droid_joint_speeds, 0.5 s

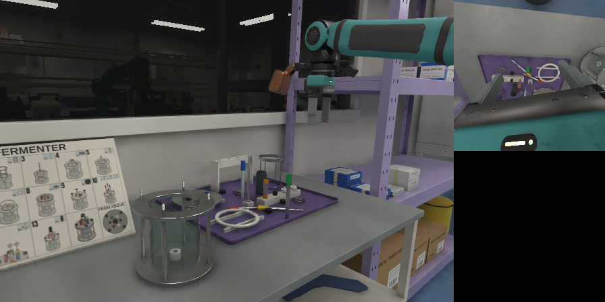R joints 26 -4 85 0 99 -26, 546 -234 1140, 0 0 -100, 0 100 0, 110. Base. Camera 273 646 1212, 54 -82 -19, -83 -56 2

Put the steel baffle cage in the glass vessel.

[0.00, 0.00, 0.00, 0.00, 0.00, 0.00, 0.00, 0.007, -0.053, -0.112]
